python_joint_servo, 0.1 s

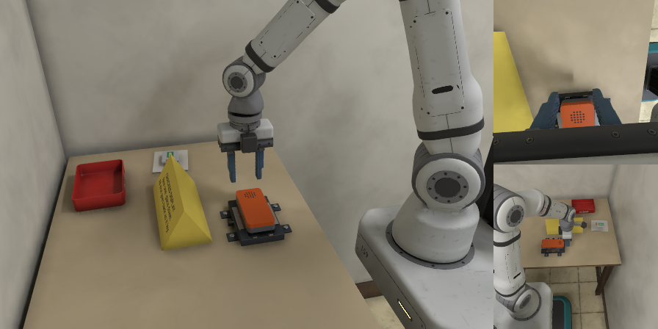R joints 34 12 127 0 41 56, 384 -222 66, 0 0 -100, -100 0 0, 47. Torso joints 389. Base. Camera 557 569 558, -19 -85 -50, -98 22 -1
arm.servo_j([0.601, 0.210, 2.210, 0.000, 0.722, 0.973])
arm.gripper.move(0.047)
torso.move(0.389)
base.move(0.000, 0.000, 0.000)

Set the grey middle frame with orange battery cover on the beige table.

arm.servo_j([0.591, 0.194, 2.215, 0.002, 0.735, 0.981])
arm.gripper.move(0.068)
base.move(0.000, 0.000, -0.001)
